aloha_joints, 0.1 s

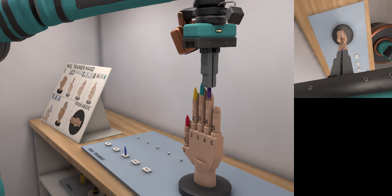R joints 6 1 80 0 98 -129, 651 -65 273, 0 0 -100, -84 -54 0, 2. Camera 525 -694 363, -1 98 -19, 100 1 -2
[0.110, 0.017, 1.404, 0.001, 1.717, -2.251, 0.02]

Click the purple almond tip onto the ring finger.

[0.110, 0.015, 1.420, 0.001, 1.704, -2.252, 0.00]
